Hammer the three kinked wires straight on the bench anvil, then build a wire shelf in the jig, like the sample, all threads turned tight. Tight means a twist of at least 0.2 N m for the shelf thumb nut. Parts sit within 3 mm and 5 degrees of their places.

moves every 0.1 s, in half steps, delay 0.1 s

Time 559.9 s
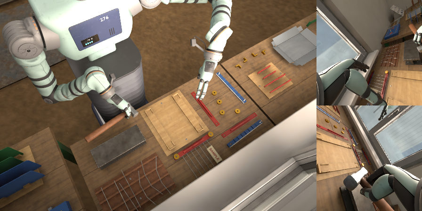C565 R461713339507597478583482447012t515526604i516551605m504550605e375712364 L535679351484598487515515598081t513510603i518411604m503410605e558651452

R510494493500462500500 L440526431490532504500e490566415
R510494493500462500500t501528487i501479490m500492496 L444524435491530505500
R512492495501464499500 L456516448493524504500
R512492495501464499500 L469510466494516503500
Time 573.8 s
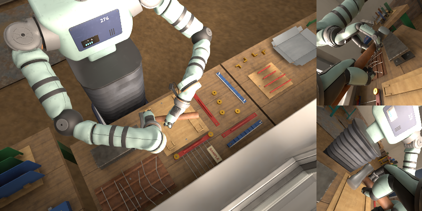C565 R489708329512597520478483596013t513527604i517555605m505551605e421666312 L510715326498598481555517582000t529445585i517466554m504466553e545683422

Rt500488501i500517498m498520498 Li501494492
Ri500510499m498512499
Ri500499501m499501501
Ri500495502m500495502
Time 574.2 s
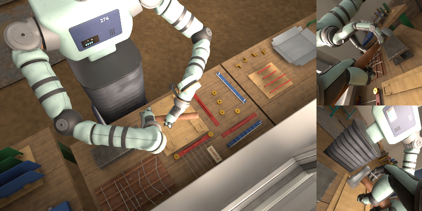C565 R489707328512597520478483596049t513511605i517574604m503573603e421666312 L510716327499598481557516581000t529445585i517467553m504466553e545683422

Lm501494494
R496488498 Lt499498499
R493470495i500498500 Li501494493
R485454492
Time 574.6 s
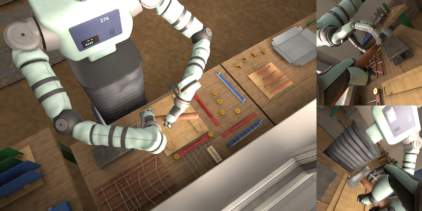C565 R488706328512597520477483596044t513511605i517568606m503568605e421666312 L510716327499598480557517581000t529445585i517467553m505466553e545683422

R472442487 Lm501494495
R457446485 Li502493493
R437466487 Lm501495495
R434484490 Li502493494
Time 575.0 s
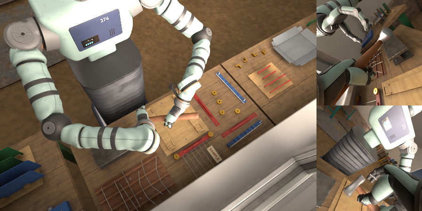C565 R479695324512597520478483596044t513511605i517567605m503568605e411660305 L510716327499598480557517581000t529445585i517466554m505465553e545683422

R449492492
R469496496
R486498499
Lm500496495
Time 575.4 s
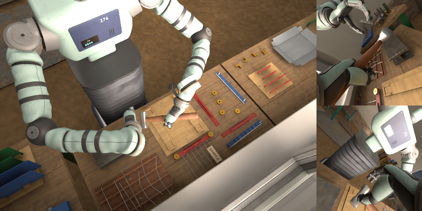C565 R472694323512597520478483596044t513511605i517567605m503568605e404661303 L509716326499598480557516581000t529445585i518466554m505465554e545683422

hold
hold
R497496503 Li500493494
hold
hold
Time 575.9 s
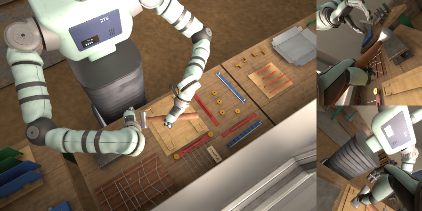C565 R472694323512597520477483596044t513511605i517567605m503568605e404661302 L510716326499598480557517581000t529445585i517466554m505465553e545683422

L499484501
L499472501m500497495
L497470503
L497472503500500503500
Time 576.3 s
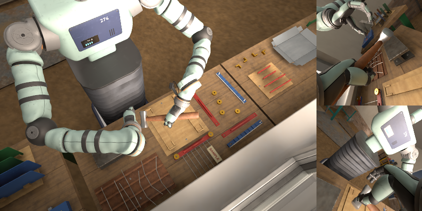C565 R472694323512597520477483596044t513511605i517567605m503568605e404661302 L510713326499598481557516581000t529445585i517466554m504465553e546682422

L499480501i502493494
hold
hold
hold
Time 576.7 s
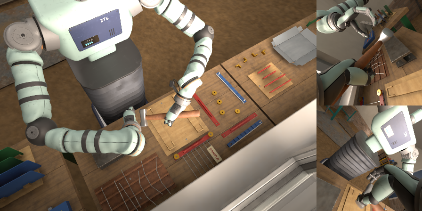C565 R472694323512597520477483596044t513511605i517567605m503568605e404661302 L510710326499598480557517581000t529445585i517466554m504465553e547680422

L497494503500500503500m501498496 B500503500
B500512500
L500496503t500499499 B500525500
B501538501
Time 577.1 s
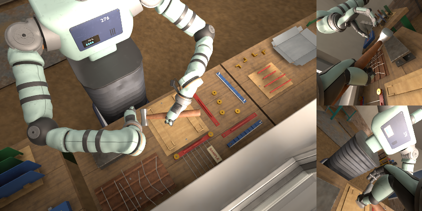C565 R474694324512597521477483596044t513511605i517567605m503568605e406661304 L511710328499598481557517581000t529445585i518466554m505465554e549680423

R512496511 B501549501
B500556501
B500560501
Lm500499496 B500560501
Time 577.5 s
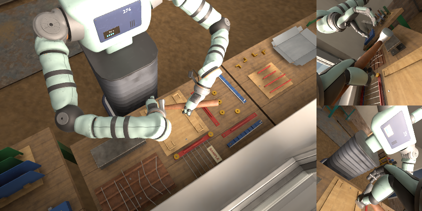C565 R498694339512597520477483596044t513511605i517567605m503568605e430661318 L536710342498598480556517581000t529445585i518466554m505465554e572680437

L494494500501500501500i500493494 B500558501
L494494500 B501553501
B501544501
Lt499498499 B500534501
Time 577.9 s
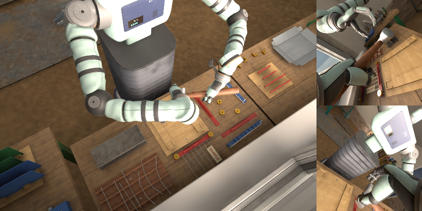C565 R519694351511597520477483596044t513511605i517567605m503568605e450661329 L556710355498598480556517581000t529445585i517465554m504466553e592680449

B500522500
B500509500
hold
Lm501499497
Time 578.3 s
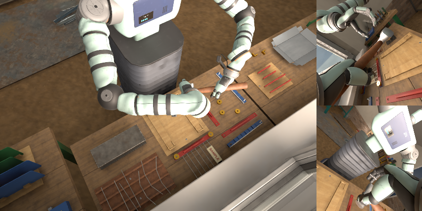C565 R523694354512597520477483596044t513511605i517567605m503568605e454661332 L560710357498598481556517581000t529445585i517465555m504466553e597680452

Li502493494
hold
Lm500499497
hold
